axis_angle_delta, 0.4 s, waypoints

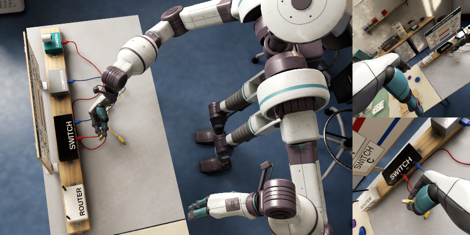R 709 111 95, -7 91 -42, 59 -30 -75, 0, tips 21 43 153, 25 70 155, 9 56 79. L 372 535 527, 0 0 -100, -100 0 0, 119, tips 21 14 152, 30 -130 154, 6 -130 154. Base. Camera 662 674 1711, -16 -35 -92, -98 13 12

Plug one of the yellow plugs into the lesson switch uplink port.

right position: 1.6 1.5 -0.4; rotation: 0.48 0.65 -0.59 28.1; thumb: 0.2 1.4 -0.4; index: 0.2 -1.5 -0.5; middle: 0.0 0.0 0.0
left position: 0.0 0.0 0.0
